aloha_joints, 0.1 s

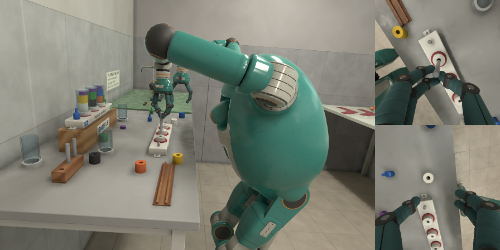R joints 80 127 -63 132 -69 76 37, 300 -419 153, 0 0 -100, -99 16 0, 68, tips 0 -43 146, 12 42 147, -12 41 147. L joints 127 22 -84 90 -71 86 60, 378 -102 144, -3 9 -100, 84 -54 -7, 0, tips 0 8 144, 12 -13 147, -12 -1 144. Torso joints 432. Base. Camera 329 873 386, -6 -96 -28, -100 4 7
[2.212, 0.386, -1.471, 1.575, -1.237, 1.493, 1.045, 0.00, 0.000, 0.008, 0.144, 0.012, -0.013, 0.147, -0.012, -0.001, 0.144, 1.400, 2.214, -1.103, 2.306, -1.200, 1.324, 0.642, 0.54, 0.000, -0.043, 0.146, 0.012, 0.042, 0.147, -0.012, 0.041, 0.147, 0.432, 0.000, 0.000, 0.000]

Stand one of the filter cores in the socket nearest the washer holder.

[2.209, 0.384, -1.482, 1.579, -1.248, 1.491, 1.049, 0.00, 0.000, 0.002, 0.142, 0.012, 0.001, 0.141, -0.012, -0.001, 0.144, 1.400, 2.213, -1.102, 2.306, -1.200, 1.324, 0.643, 0.54, 0.000, -0.043, 0.146, 0.012, 0.042, 0.147, -0.012, 0.042, 0.147, 0.432, 0.000, 0.000, 0.000]
